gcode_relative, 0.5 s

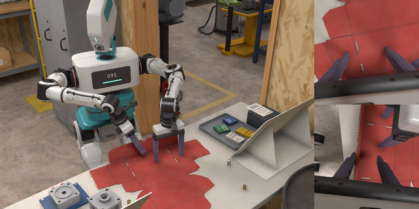R 560 -12 881, 7 42 -91, 100 0 7, 61. L 616 104 835, 1 0 -100, 0 -100 0, 105. Base. Camera 1782 -432 1812, -81 34 -49, 39 92 -2

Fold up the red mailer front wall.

T1 G91 G1 X27.7 Y0.2 Z-14.6 A0.1 B3.8 C-0.1 S60.5
